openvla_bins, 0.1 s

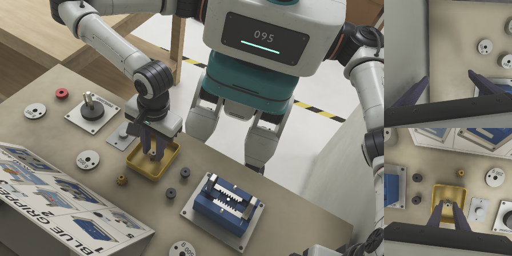R -102 63 788, -10 61 79, -85 -46 24, 30. L 219 309 556, -10 61 79, -93 -33 13, 128. Camera 702, 10 -61 -79

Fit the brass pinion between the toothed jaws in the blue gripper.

128 125 122 128 128 128 78 128 128 128 128 128 128 255
